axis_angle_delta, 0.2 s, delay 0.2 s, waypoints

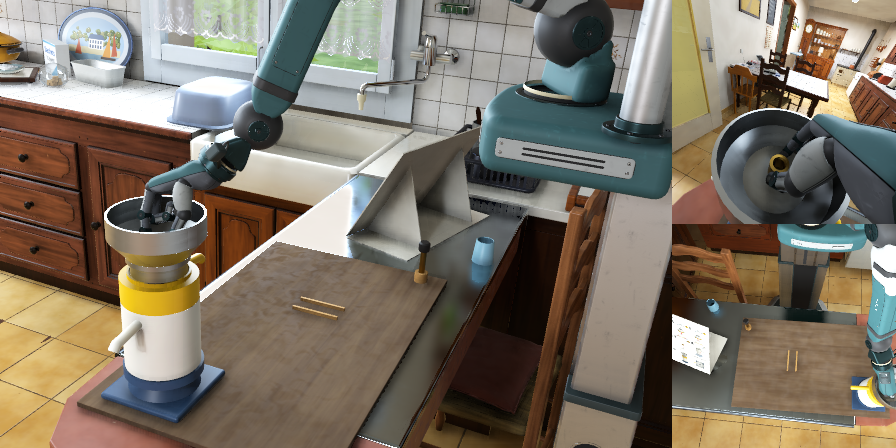R 582 349 283, 1 46 -89, 100 -1 0, 11, tips 15 28 124, 15 63 125, 7 45 63. Camera -49 1162 750, 35 -85 -39, -91 -40 6

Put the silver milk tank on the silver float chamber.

position: 0.0 0.0 0.1; rotation: 0.79 -0.02 -0.62 0.9; gripper: 0.0; thumb: 0.0 0.5 -0.1; index: 0.1 -0.4 -0.1; middle: 0.0 0.0 0.0
